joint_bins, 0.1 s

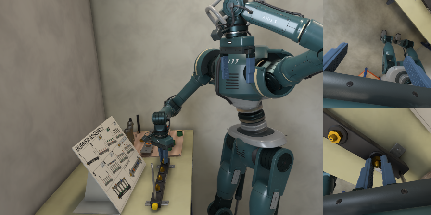R joints 34 33 -57 108 -134 101 38, 375 -149 48, -3 -4 -100, 33 -95 3, 16. L joints 146 71 -103 119 127 -115 54, 289 308 475, 1 0 -100, 0 -100 0, 110. Torso joints 479. Base. Camera 842 1045 615, -36 -90 -24, -92 39 -8

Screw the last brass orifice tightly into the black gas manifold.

129 128 127 128 128 127 170 0 128 128 128 128 128 128 128 255 128 128 128 128
